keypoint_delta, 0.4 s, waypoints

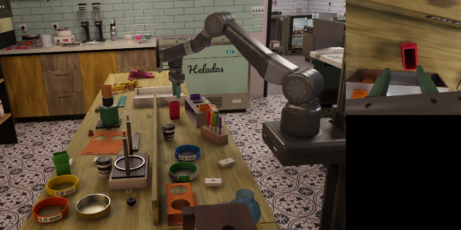R -2 516 1748, 0 100 0, -32 0 95, 48. Base. Camera 657, -1 34 94, 100 4 0

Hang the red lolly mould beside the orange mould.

R484500509499500502498499502 B500500500
